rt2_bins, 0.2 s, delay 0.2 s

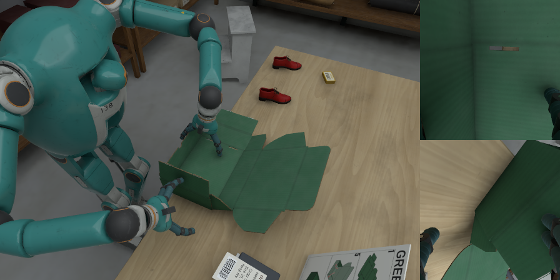R 494 -244 900, 25 69 -68, -55 68 48, 125, tips 0 -71 145, 12 70 147, -12 72 146. L 435 47 829, -16 1 -99, 98 -14 -16, 126, tips 0 76 145, 12 -75 146, -12 -74 146. Base. Camera 721 -621 1674, -23 62 -75, 94 34 -1

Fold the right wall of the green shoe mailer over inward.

0 143 135 122 152 132 131 4 128 128 128 128 128 128 128 127 128 128 128 128 128 128 128 16 128 128 128 128 128 128 128 128 128 128 128 128
